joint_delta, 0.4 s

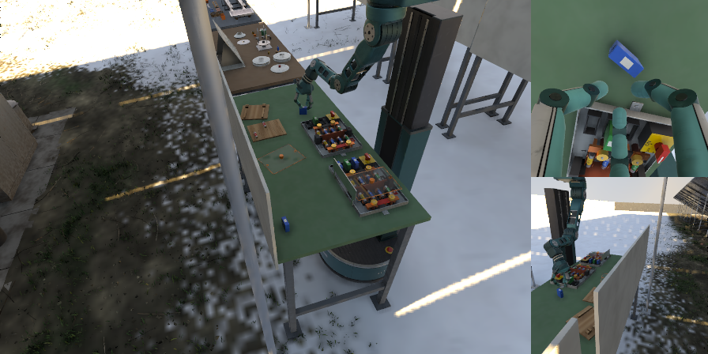R joints 84 27 65 36 -79 107, 186 -468 928, -3 -1 -100, -97 24 3, 33, tips 0 -25 153, 21 12 152, -21 12 153. Torso joints 834. Base. Camera 771 1011 1890, -14 -71 -69, -96 28 -9

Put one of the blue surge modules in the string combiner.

R516647219546465252501t500500500i499500500m500500500 B500500500
